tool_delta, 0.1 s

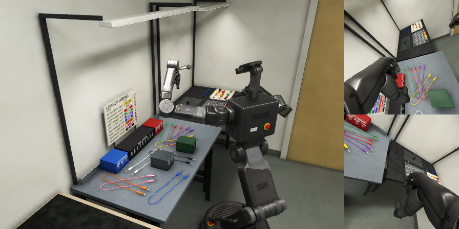R 540 893 2069, 0 100 0, -69 0 73, 30, tips 16 13 111, 16 74 107, 6 44 75, -10 40 66, -21 39 60. L 41 646 1826, 10 100 2, -5 3 -100, 32, tips 16 -14 110, 16 -78 110, 6 -44 75, -10 -40 66, -22 -39 60. Base. Camera 1947, 0 43 90, 100 1 0

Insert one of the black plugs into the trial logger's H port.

R500500500500500500490t501508496i500497500m500500500r500500500l500500500 L498531555498504512488t500492496i500505498m500500500r500500500l500500500 B500500500
